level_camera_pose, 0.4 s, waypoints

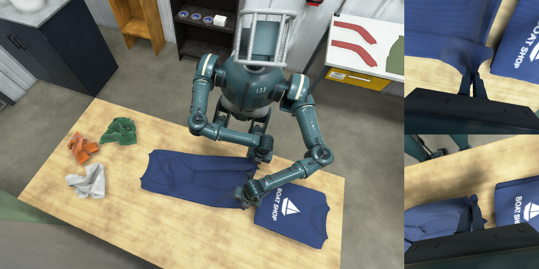R 246 977 357, 0 100 0, 94 0 -35, 7. L 167 974 155, -3 100 -7, 93 0 -36, 7. Base. Camera 1936, -2 88 47, 100 3 0
R561744339500600500594500465007 L542743289497600493593500464007 B500500500

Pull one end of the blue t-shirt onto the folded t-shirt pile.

R562744339500600500594500465007 L542743289497600493593500465007 B500536500
